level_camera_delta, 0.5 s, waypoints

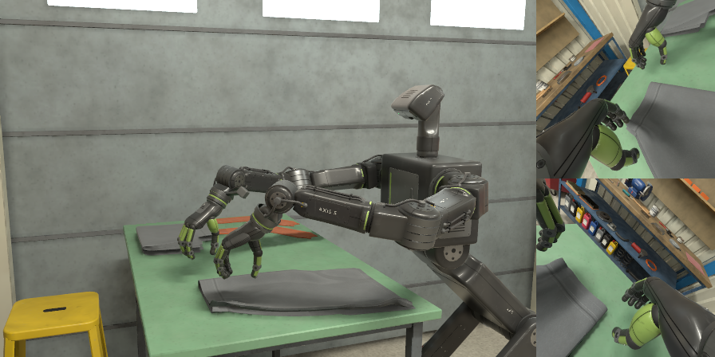R -182 416 1335, 2 100 -2, -84 0 -55, 48, tips 15 15 124, 21 78 125, 4 78 125, -13 79 121, -28 81 110. L -65 407 1154, 1 100 7, 97 1 -24, 48, tips 15 -16 124, 21 -78 125, 4 -79 125, -12 -79 122, -28 -81 109. Base. Camera 1329, 0 16 99, 100 0 0

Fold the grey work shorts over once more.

R515539473493506496499t500500500i500499500m500500500r500501500l500500500 L445549501503462500501t500500500i500500500m500501500r500499500l500500500 B500500500
